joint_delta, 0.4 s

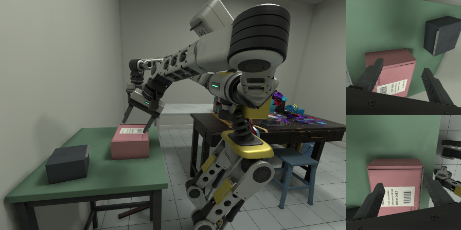R joints 115 25 -111 85 -67 82 -55, 488 -112 987, 0 0 -100, -94 -33 0, 70. L joints 128 54 -125 124 -95 56 -22, 453 181 982, 46 -17 -87, 89 0 46, 70. Torso joints 362. Base. Camera 359 728 1169, -7 -96 -26, -100 6 4

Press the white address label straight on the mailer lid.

R505521504494501517458500 L500499500500500501501500 B500500500
